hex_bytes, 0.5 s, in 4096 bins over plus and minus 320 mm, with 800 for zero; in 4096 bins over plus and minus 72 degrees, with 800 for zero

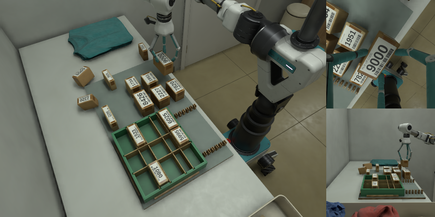R -2 719 803, 0 100 0, 84 0 54, 65, tips 0 -37 199, 33 22 200, -34 21 200. Base. Camera 875, -1 82 57, 100 1 0

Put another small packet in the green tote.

7497037767F27F6801B67800800800800800800800800800800800800
